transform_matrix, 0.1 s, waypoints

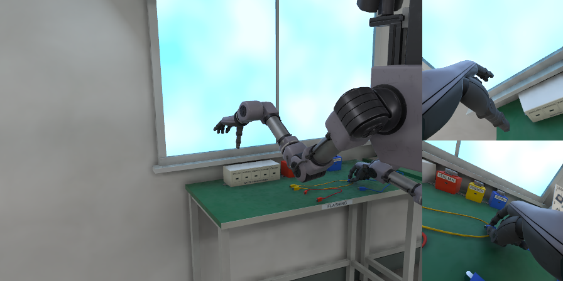R 528 -321 6, 44 10 -89, 83 -41 37, 0, tips 24 56 117, 23 71 126, 5 36 72, -11 33 67, -26 32 63. L 749 172 234, 40 0 -91, -91 0 -40, 96, tips 15 12 123, 26 -105 124, 5 -106 125, -16 -106 122, -40 -102 103. Base. Camera -588 954 555, 87 -45 -21, -46 -89 -4
right matrix: 0.333 0.833 0.443 0.528 0.905 -0.413 0.096 -0.321 0.263 0.369 -0.892 0.006; gripper: 0.000; thumb: 0.024 0.056 0.117; index: 0.023 0.071 0.126; middle: 0.005 0.036 0.072; ring: -0.011 0.033 0.067; little: -0.026 0.032 0.063
left matrix: -0.001 -0.915 0.404 0.749 -1.000 0.002 0.001 0.172 -0.001 -0.404 -0.915 0.234; gripper: 0.096; thumb: 0.015 0.012 0.123; index: 0.026 -0.105 0.124; middle: 0.005 -0.106 0.125; ring: -0.016 -0.106 0.122; little: -0.040 -0.102 0.103
base: 0.000 0.000 0.000

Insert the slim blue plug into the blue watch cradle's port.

right matrix: 0.333 0.832 0.443 0.528 0.902 -0.419 0.108 -0.321 0.275 0.363 -0.890 0.006; thumb: 0.023 0.054 0.119; index: 0.025 0.092 0.126; middle: 0.005 0.035 0.072; ring: -0.010 0.033 0.067; little: -0.025 0.031 0.063
left matrix: -0.001 -0.915 0.404 0.749 -1.000 0.002 0.001 0.173 -0.001 -0.404 -0.915 0.235
